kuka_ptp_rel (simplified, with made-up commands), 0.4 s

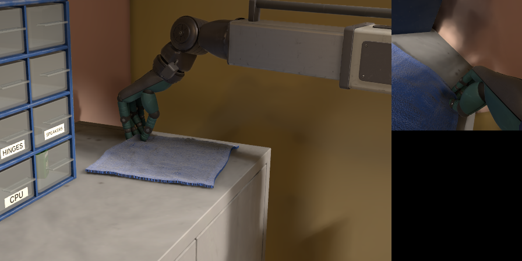R joints 65 90 193 13 -56 -22, 417 -680 16, 0 1 -100, 68 -73 -1, 9, tips 14 34 122, 21 63 123, 4 52 123, -12 48 119, -28 53 107. Torso joints 614. Camera 884 361 363, -48 -83 -28, -87 50 2

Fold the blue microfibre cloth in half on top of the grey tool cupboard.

GRIP(0.0)
SET_thumb({thumb_x 2.0, thumb_y 19.6, thumb_z -7.0})
SET_index({index_x -1.0, index_y -10.6, index_z -2.3})
SET_middle({middle_x 0.8, middle_y -3.1, middle_z -2.3})
SET_ring({ring_x 0.0, ring_y 3.2, ring_z 0.1})
SET_little({little_x -0.7, little_y 3.1, little_z 1.0})
